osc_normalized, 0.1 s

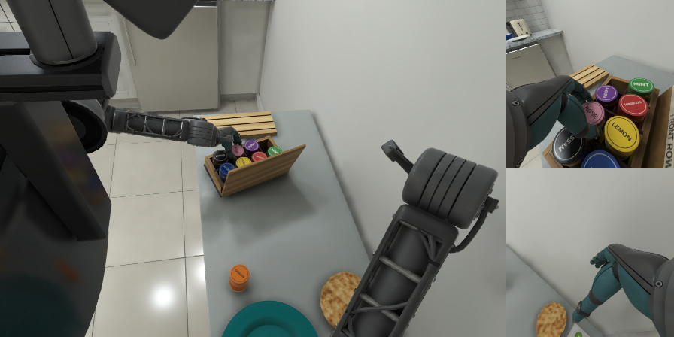R 630 -19 484, 5 9 -99, 97 25 7, 96, tips 15 -12 123, 21 106 124, 4 106 125, -13 107 122. L 380 495 84, 39 -12 -91, -31 -95 0, 47, tips 16 -14 124, 24 -77 125, 6 -77 125, -10 -43 56. Base. Camera 254 -237 943, 16 60 -79, 98 -15 8

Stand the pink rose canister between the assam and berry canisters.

[0.000, 0.000, 0.000, 0.000, 0.000, 0.000, -1.00, 0.000, 0.000, 0.000, 0.000, 0.000, 0.000, 0.000, 0.000, 0.000, 0.000, 0.000, 0.000, -0.004, -0.005, -0.006, 0.000, 0.000, -0.014, 0.30, 0.000, 0.050, 0.006, 0.000, -0.019, 0.000, 0.000, -0.025, 0.000, 0.000, 0.000, 0.000, 0.000, 0.000, 0.000]
